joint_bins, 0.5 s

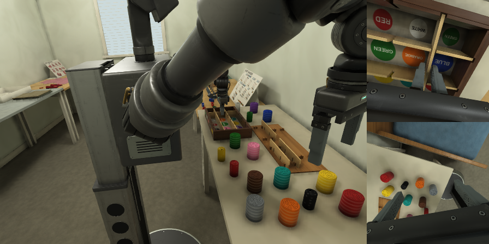R joints 149 47 -130 120 -79 36 -142, 420 -360 342, 0 0 -100, -90 -43 0, 110. L joints 101 67 -124 85 -67 6 -76, 458 584 48, 0 0 -100, 6 100 0, 14. Torso joints 720. Base. Camera 110 -680 571, 6 91 -41, 99 -10 -7

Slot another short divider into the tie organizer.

127 128 128 127 128 128 127 255 150 120 142 155 97 131 129 33 128 128 128 128
